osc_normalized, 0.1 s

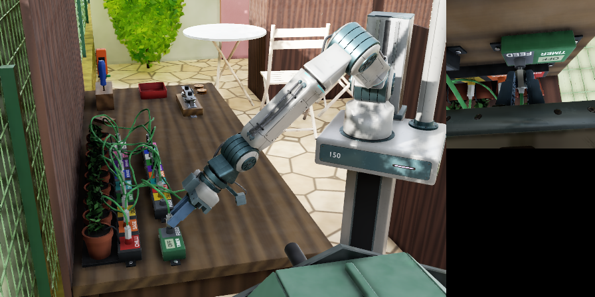R 694 -317 63, 45 -57 -69, 78 62 0, 15. Base. Camera 1598 255 699, -83 -40 -39, -44 90 0

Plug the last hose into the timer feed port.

[-0.001, 0.000, -0.015, 0.000, 0.000, 0.000, 1.00, 0.000, 0.000, 0.000]
